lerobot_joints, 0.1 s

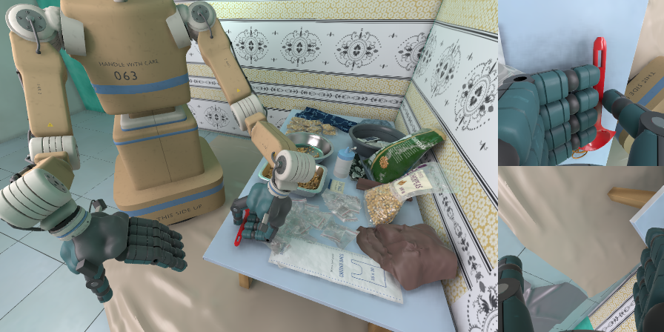R joints 56 13 78 32 -99 -71, 697 -109 76, 9 34 -94, 0 94 34, 156, tips 0 -96 181, 43 93 184, 14 93 184, -14 93 184, -43 93 184. L joints 60 20 58 -142 107 -119, 645 198 23, -26 -30 -92, -57 -72 40, 6, tips 0 42 181, 43 10 166, 14 10 166, -14 10 166, -43 10 166. Torso joints 82. Camera 1057 18 575, -74 32 -59, 40 92 -1
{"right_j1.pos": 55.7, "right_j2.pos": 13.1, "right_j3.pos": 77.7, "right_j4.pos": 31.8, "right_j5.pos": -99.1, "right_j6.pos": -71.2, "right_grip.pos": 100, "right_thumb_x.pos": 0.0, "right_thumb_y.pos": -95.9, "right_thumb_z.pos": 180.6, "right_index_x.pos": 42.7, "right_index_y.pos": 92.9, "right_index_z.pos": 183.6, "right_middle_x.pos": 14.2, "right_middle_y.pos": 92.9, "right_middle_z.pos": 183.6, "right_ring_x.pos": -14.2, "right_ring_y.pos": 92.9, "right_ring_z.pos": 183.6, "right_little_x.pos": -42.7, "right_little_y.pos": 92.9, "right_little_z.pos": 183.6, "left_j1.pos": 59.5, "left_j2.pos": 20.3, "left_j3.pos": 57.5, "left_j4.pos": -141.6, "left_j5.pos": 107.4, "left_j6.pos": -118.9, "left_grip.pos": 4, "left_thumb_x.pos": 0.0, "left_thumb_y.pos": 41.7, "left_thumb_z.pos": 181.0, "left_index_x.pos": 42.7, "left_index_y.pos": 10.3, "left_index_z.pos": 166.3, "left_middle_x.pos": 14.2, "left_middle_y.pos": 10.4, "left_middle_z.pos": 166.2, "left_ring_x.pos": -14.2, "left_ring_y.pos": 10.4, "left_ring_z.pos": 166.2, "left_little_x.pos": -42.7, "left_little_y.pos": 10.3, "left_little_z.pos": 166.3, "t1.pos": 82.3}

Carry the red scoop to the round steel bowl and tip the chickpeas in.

{"right_j1.pos": 55.7, "right_j2.pos": 13.1, "right_j3.pos": 77.7, "right_j4.pos": 31.8, "right_j5.pos": -99.1, "right_j6.pos": -71.2, "right_grip.pos": 100, "right_thumb_x.pos": 0.0, "right_thumb_y.pos": -95.8, "right_thumb_z.pos": 180.6, "right_index_x.pos": 42.7, "right_index_y.pos": 93.4, "right_index_z.pos": 183.3, "right_middle_x.pos": 14.2, "right_middle_y.pos": 92.8, "right_middle_z.pos": 183.7, "right_ring_x.pos": -14.2, "right_ring_y.pos": 92.8, "right_ring_z.pos": 183.7, "right_little_x.pos": -42.7, "right_little_y.pos": 92.8, "right_little_z.pos": 183.7, "left_j1.pos": 60.8, "left_j2.pos": 19.2, "left_j3.pos": 54.2, "left_j4.pos": -142.8, "left_j5.pos": 105.3, "left_j6.pos": -119.7, "left_grip.pos": 0, "left_thumb_x.pos": 0.0, "left_thumb_y.pos": 37.8, "left_thumb_z.pos": 180.5, "left_index_x.pos": 42.7, "left_index_y.pos": 11.5, "left_index_z.pos": 165.4, "left_middle_x.pos": 14.2, "left_middle_y.pos": 11.5, "left_middle_z.pos": 165.4, "left_ring_x.pos": -14.2, "left_ring_y.pos": 11.5, "left_ring_z.pos": 165.4, "left_little_x.pos": -42.7, "left_little_y.pos": 11.5, "left_little_z.pos": 165.4, "t1.pos": 82.3}
